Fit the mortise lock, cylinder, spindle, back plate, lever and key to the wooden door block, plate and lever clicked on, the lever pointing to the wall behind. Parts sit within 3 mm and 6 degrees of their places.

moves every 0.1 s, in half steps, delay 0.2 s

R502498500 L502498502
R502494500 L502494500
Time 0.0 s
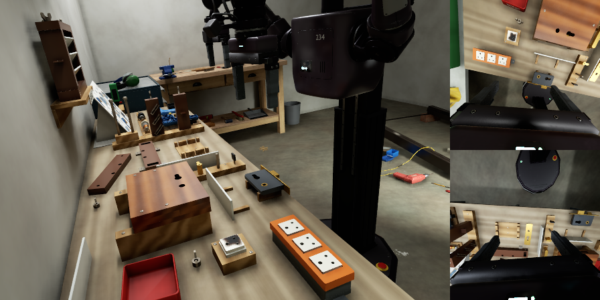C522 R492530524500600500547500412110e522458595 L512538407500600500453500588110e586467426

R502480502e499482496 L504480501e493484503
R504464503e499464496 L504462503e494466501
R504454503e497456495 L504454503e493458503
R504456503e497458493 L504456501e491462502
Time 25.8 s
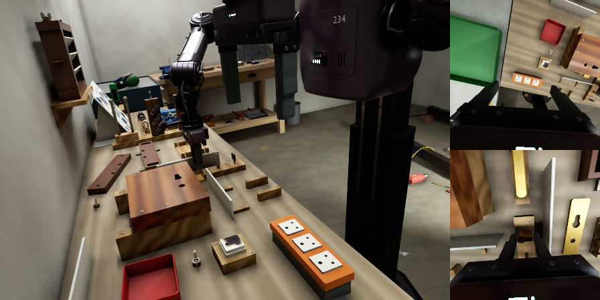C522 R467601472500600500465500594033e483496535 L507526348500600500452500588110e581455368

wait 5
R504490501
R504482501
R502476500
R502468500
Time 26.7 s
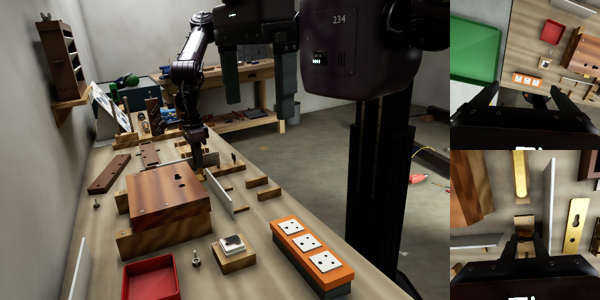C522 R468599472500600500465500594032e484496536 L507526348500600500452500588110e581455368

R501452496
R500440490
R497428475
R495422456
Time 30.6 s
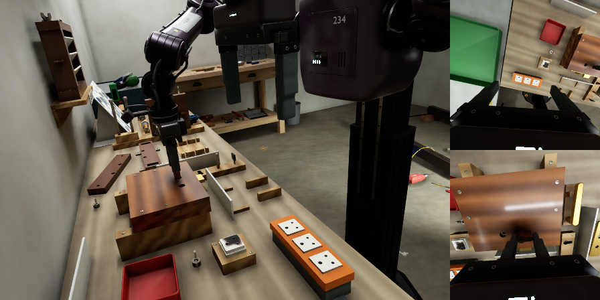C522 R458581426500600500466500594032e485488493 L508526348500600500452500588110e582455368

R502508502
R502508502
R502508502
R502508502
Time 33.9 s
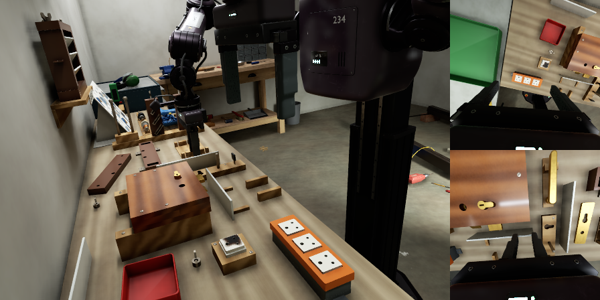C522 R472582455500600500466500594028e484486526 L508526348500600500452500588110e581455368

R539524577
R533526566
R523524546
R514518523
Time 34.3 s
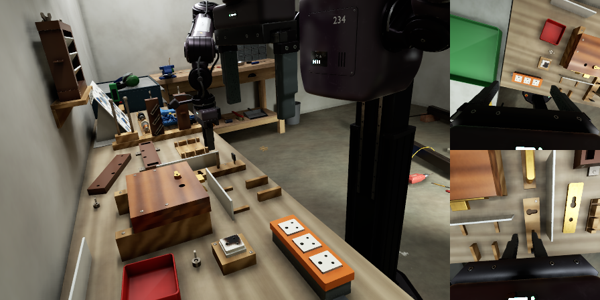C522 R481586473500600500466500594028e487490543 L508526348500600500452500588110e581455368

R506510509
hold
hold
hold
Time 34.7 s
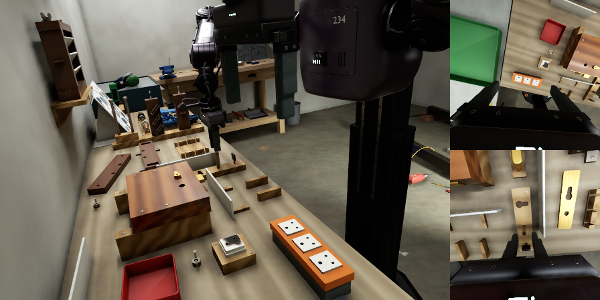C522 R483590478500600500466500594028e488492545 L507526348500600500452500588110e581455368

hold
hold
R502498498
hold
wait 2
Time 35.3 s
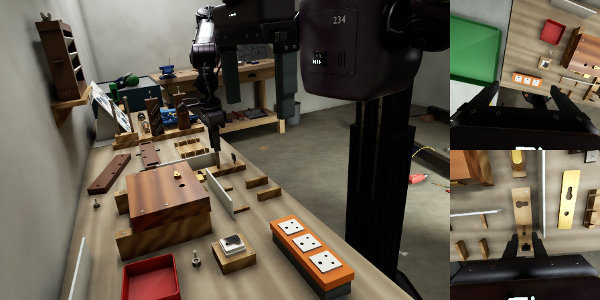C522 R483590478500600500466500594028e488492545 L507526348500600500452500588110e581455368

R502508498500502500500
R502518498500504500500
R502528500500504500500
R502534500500504500500
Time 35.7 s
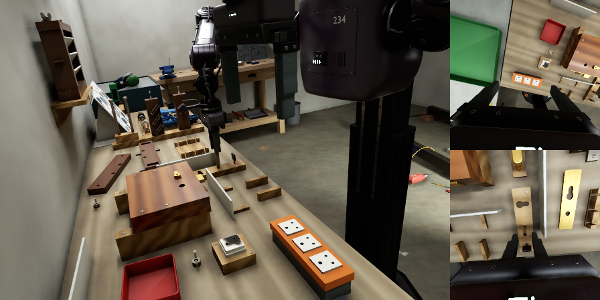C522 R483592477500600500468500595028e488492544 L507526348500600500452500588110e581455368

R502530500
R504520501e495520497
R502510500
hold
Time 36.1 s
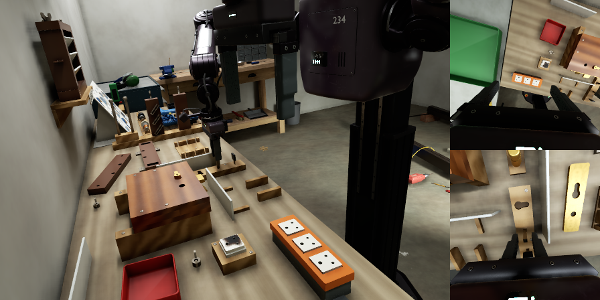C522 R483598477500600500469500595028e486496543 L507526348500600500452500588110e581455368

hold
R502498500500500500472
hold
hold
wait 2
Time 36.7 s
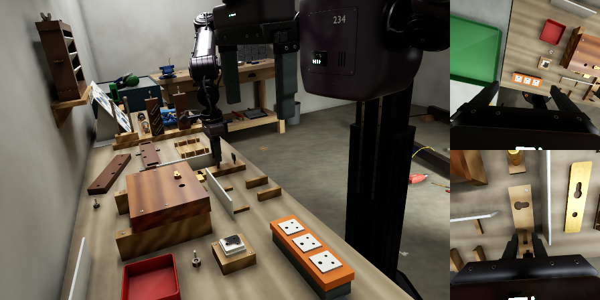C522 R483599477500600500469500595026e486497543 L507526348500600500452500588110e581455368

hold
hold
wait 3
R502492500
R502484500
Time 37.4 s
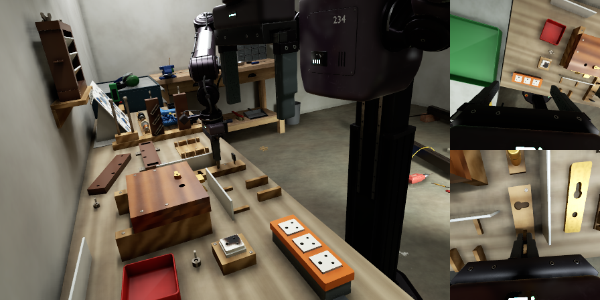C522 R483599477500600500469500595007e486497543 L507526348500600500452500588110e581455368

R504476501
R502470498
R499460485
R494450470
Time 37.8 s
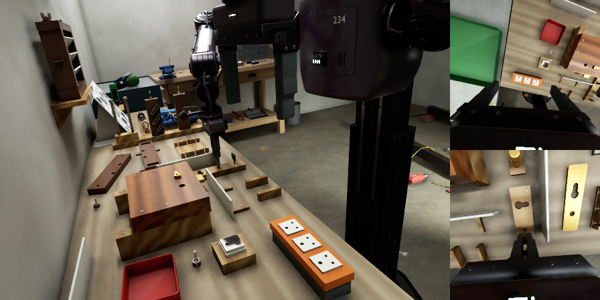C522 R483594477500600500469500595007e487495544 L507526348500600500452500588110e581455368

R486446448500498500500
R478448430
R476454419e486458420
R476458416e492452411
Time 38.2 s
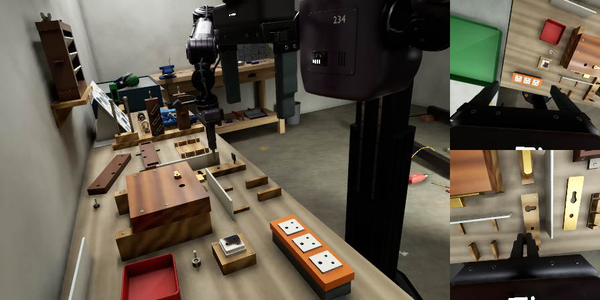C522 R480583467501600500469500595007e485490536 L507526348500600500452500588110e581455368

R474460415500498502500e496464411
R475464413
R475468411
R473472411
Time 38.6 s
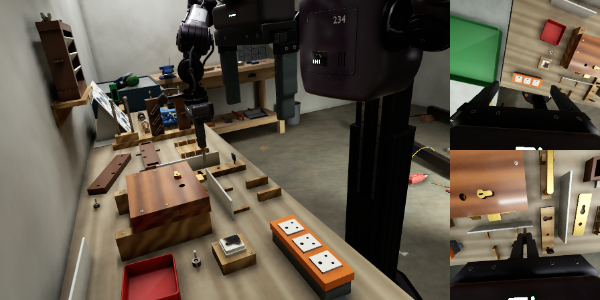C522 R474575448500600501468500595007e484482517 L508526348500600500452500588110e581455368

R473478411e516486403
R475482413498498502500e523486399
R476490419e525496407
R479498432
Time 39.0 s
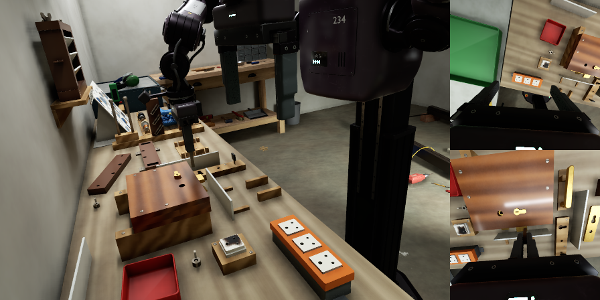C522 R468570427500600500467500594007e487479497 L507526348500600500452500588110e581455368

R486508456500498500500
R494514480
R498510498
hold
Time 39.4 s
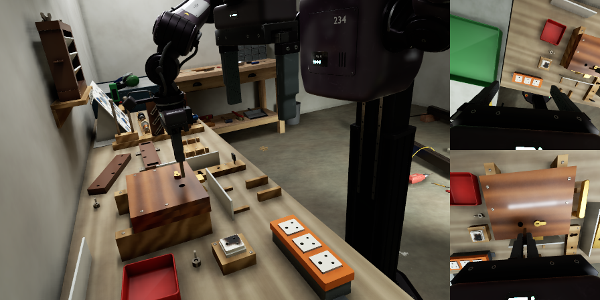C522 R464572416500600501466500594007e491481484 L508526347500600500452500588110e581455368

hold
hold
hold
hold
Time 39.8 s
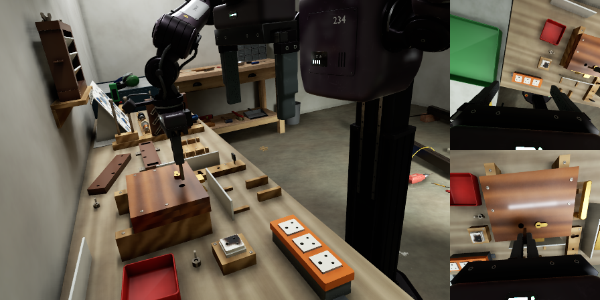C522 R464572416500600500466500594007e490481484 L508526348500600500452500588110e582455368

hold
R501500504
hold
hold
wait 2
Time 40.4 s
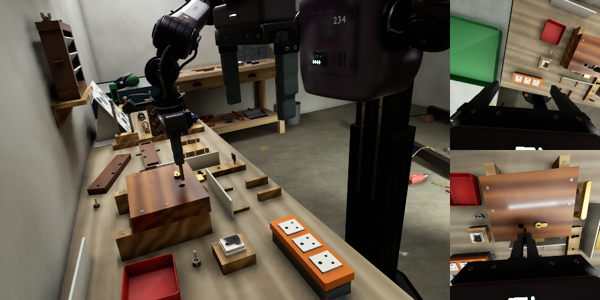C522 R464572416500600500466500594007e490482484 L508526348500600500452500588110e581455368

R500500498
R501502496
R501504494
R499504494
R499502494
R499502496
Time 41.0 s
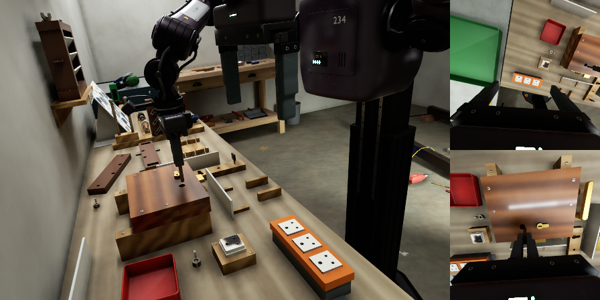C522 R464573415500600500466500594007e491483482 L508526348500600500452500588110e581455368

R500506498
R502508502
R501510504
R501510504
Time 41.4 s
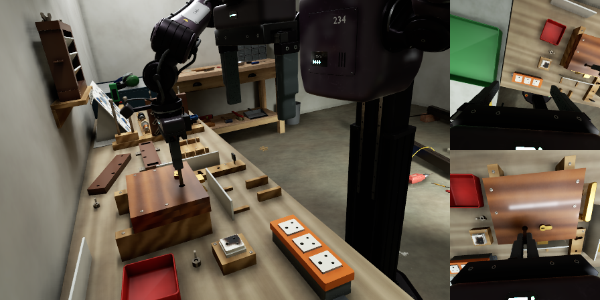C522 R463575413500600500466500594007e491484481 L508526348500600500452500588110e581455368

R502508502
R502508502
R502508502
R501508504
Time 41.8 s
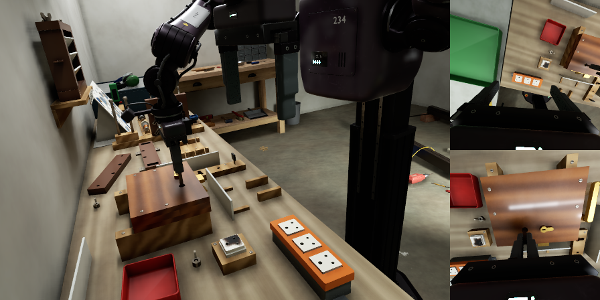C522 R463577413500600500466500594007e491485480 L508526348500600500452500588110e581455368

R501510504
R502510502
R502508502
R501508504
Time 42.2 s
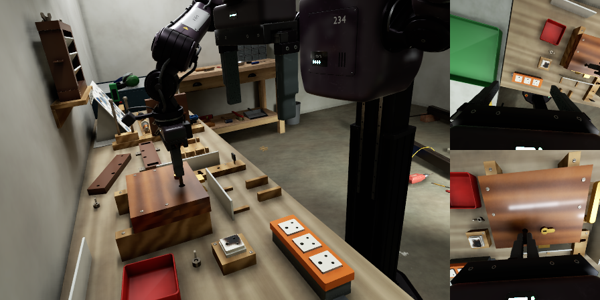C522 R463579413500600500466500594007e491486480 L508526348500600500452500588110e581455368

R501510504
R502510502
R502508502
R502508502
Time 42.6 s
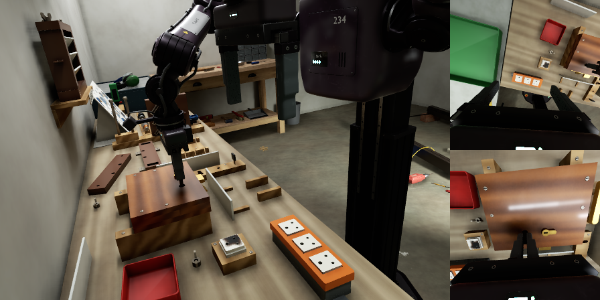C522 R463582413500600500466500594007e490488480 L508526348500600500452500588110e581455368

R501510504
R501510504
R502508502
R502504502
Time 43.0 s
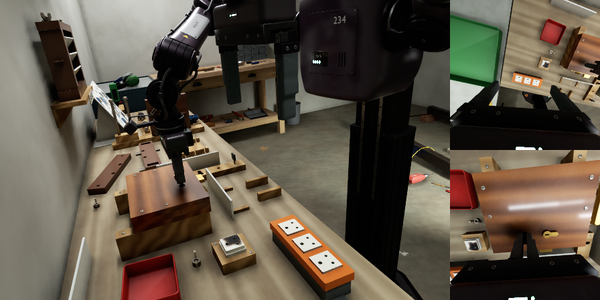C522 R463584413500600500466500594007e490489480 L508526348500600500452500588110e581455368

hold
hold
hold
R502500502500500500512
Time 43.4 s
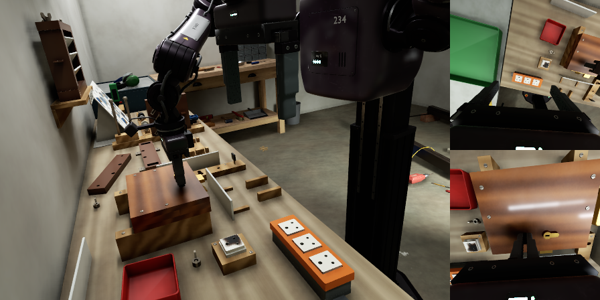C522 R463584413500600500466500594007e490489479 L508526348500600500452500588110e581455368

R502498502
hold
hold
hold
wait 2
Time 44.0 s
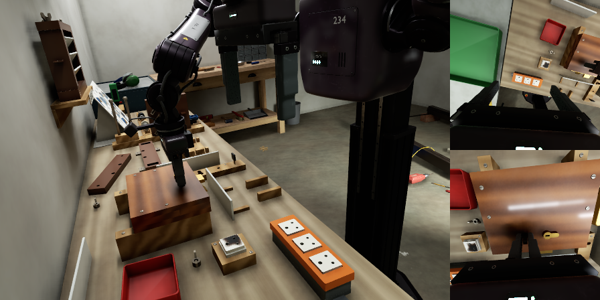C522 R463584413500600501466500594019e490489479 L508526348500600500452500588110e581455368

R501490504
R501482504
R504472503
R503468507
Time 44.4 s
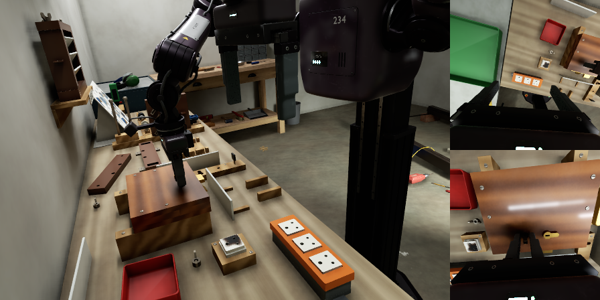C522 R463583413500600500466500594019e490488480 L508526348500600500452500588110e581455368

R501470523
R499476543500500500540
R498486571500502500540
R497494595498502500540
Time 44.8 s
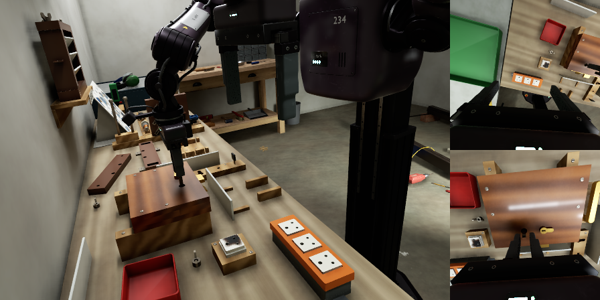C522 R463577416500600500466500594019e489484485 L508526348500600500452500588110e582455368

R498502608498502500540
R498508612500502500536e487490591
R498512610
R498512608
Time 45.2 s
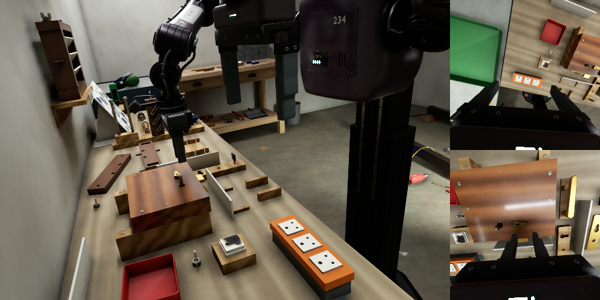C522 R462577437500600499468500595046e484481507 L507526348500600500452500588110e581455368

R496514607
R496518607
R496520607500502498500
R498522608e516530589
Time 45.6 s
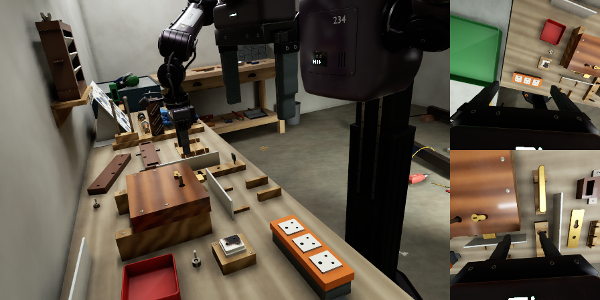C522 R461580460500600499468500595060e485482528 L508526348500600500452500588110e581455368

R498522608502502500500e521534586
R497526605e527528577
R498530602e532530574
R499534596500502500500e531544566
